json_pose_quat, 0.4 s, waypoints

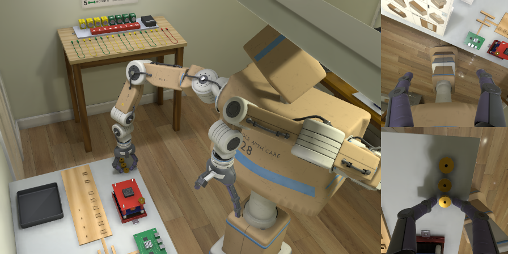R 139 -612 837, 0 0 -100, -92 40 0, 30, tips 0 -23 146, 0 24 147. L 284 -21 1233, 0 0 -100, 0 -100 0, 126, tips 0 75 146, 0 -74 147. Base. Camera 925 390 2095, -60 -50 -62, -66 75 5
{"right": {"position": [0.139, -0.612, 0.837], "rotation": [0.002, 0.546, -0.838, 0.000], "gripper": 0.030, "thumb": [0.000, -0.023, 0.146], "index": [0.000, 0.024, 0.147]}, "left": {"position": [0.284, -0.021, 1.233], "rotation": [0.001, -1.000, 0.000, 0.001], "gripper": 0.126, "thumb": [0.000, 0.075, 0.146], "index": [0.000, -0.074, 0.147]}, "base": [0.000, 0.000, 0.000]}

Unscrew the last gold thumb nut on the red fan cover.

{"right": {"position": [0.140, -0.611, 0.847], "rotation": [0.002, 0.543, -0.840, -0.001], "gripper": 0.034, "thumb": [0.000, -0.025, 0.146], "index": [0.000, 0.025, 0.147]}}
